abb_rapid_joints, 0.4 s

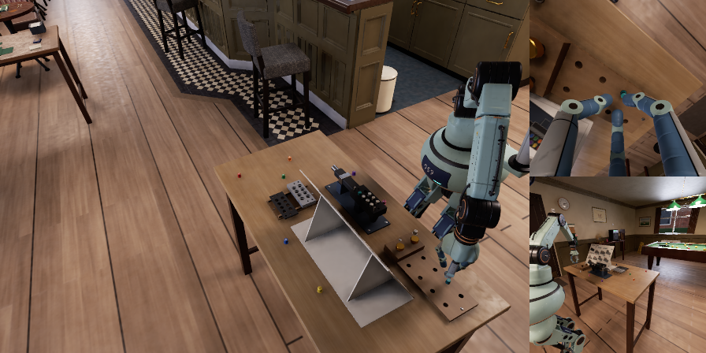R joints -44 41 86 -8 47 -48, 393 399 72, 0 0 -100, -12 99 -1, 18, tips 0 -17 147, 15 8 147, -15 8 147. Torso joints 277. Base. Camera 1058 739 1003, -24 -70 -67, -92 39 -8
MoveAbsJ [-44.2,41.3,86.0,-7.8,47.4,-47.8], vmax, fine, tool0;
g_MoveTo 18.2;
Set_thumb [0.0,-17.3,146.7];
Set_index [14.7,8.4,146.7];
Set_middle [-15.0,8.2,146.7];
Set_torso [277.2];
Set_base [0.0,0.0,0.0];

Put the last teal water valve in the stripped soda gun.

MoveAbsJ [-45.1,43.7,84.3,-8.0,46.4,-46.8], vmax, fine, tool0;
g_MoveTo 18.4;
Set_thumb [0.0,-17.4,146.7];
Set_index [14.8,8.5,146.7];
Set_middle [-14.4,7.7,146.9];
